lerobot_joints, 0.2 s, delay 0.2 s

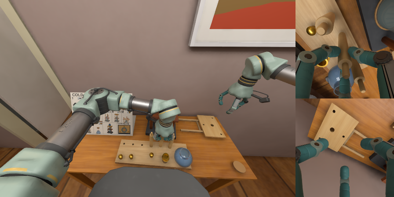R joints 109 57 -104 81 -118 114 75, 527 -428 267, 0 0 -100, -1 100 0, 61, tips 0 -39 146, 33 19 146, -33 19 146. L joints 85 4 -93 105 -136 108 67, 411 -66 140, 10 0 -99, 99 1 10, 16, tips 0 15 145, 14 -8 145, -14 -8 145. Torso joints 358. Base. Camera 113 1 645, 78 3 -62, 4 -100 0
{"right_j1.pos": 108.6, "right_j2.pos": 56.9, "right_j3.pos": -104.1, "right_j4.pos": 80.9, "right_j5.pos": -118.0, "right_j6.pos": 113.6, "right_j7.pos": 75.0, "right_grip.pos": 43, "right_thumb_x.pos": 0.0, "right_thumb_y.pos": -39.0, "right_thumb_z.pos": 146.2, "right_index_x.pos": 33.4, "right_index_y.pos": 18.9, "right_index_z.pos": 146.2, "right_middle_x.pos": -33.5, "right_middle_y.pos": 19.1, "right_middle_z.pos": 146.2, "left_j1.pos": 85.3, "left_j2.pos": 4.5, "left_j3.pos": -93.2, "left_j4.pos": 105.3, "left_j5.pos": -135.9, "left_j6.pos": 107.6, "left_j7.pos": 67.4, "left_grip.pos": 11, "left_thumb_x.pos": 0.0, "left_thumb_y.pos": 14.7, "left_thumb_z.pos": 145.4, "left_index_x.pos": 14.0, "left_index_y.pos": -8.1, "left_index_z.pos": 145.2, "left_middle_x.pos": -14.1, "left_middle_y.pos": -8.4, "left_middle_z.pos": 145.3, "t1.pos": 358.4, "forward.pos": 0.0, "left.pos": 0.0, "turn_left.pos": 0.0}

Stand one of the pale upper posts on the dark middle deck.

{"right_j1.pos": 108.5, "right_j2.pos": 56.9, "right_j3.pos": -104.1, "right_j4.pos": 80.8, "right_j5.pos": -118.0, "right_j6.pos": 113.6, "right_j7.pos": 75.0, "right_grip.pos": 43, "right_thumb_x.pos": 0.0, "right_thumb_y.pos": -38.5, "right_thumb_z.pos": 146.2, "right_index_x.pos": 33.1, "right_index_y.pos": 18.9, "right_index_z.pos": 146.1, "right_middle_x.pos": -32.9, "right_middle_y.pos": 19.0, "right_middle_z.pos": 146.1, "left_j1.pos": 94.5, "left_j2.pos": 3.6, "left_j3.pos": -88.0, "left_j4.pos": 101.5, "left_j5.pos": -127.9, "left_j6.pos": 112.2, "left_j7.pos": 61.7, "left_grip.pos": 1, "left_thumb_x.pos": 0.0, "left_thumb_y.pos": -4.1, "left_thumb_z.pos": 134.9, "left_index_x.pos": -9.9, "left_index_y.pos": 5.4, "left_index_z.pos": 129.7, "left_middle_x.pos": 9.8, "left_middle_y.pos": 5.5, "left_middle_z.pos": 129.5, "t1.pos": 358.5, "forward.pos": 0.2, "left.pos": 0.1, "turn_left.pos": 0.0}
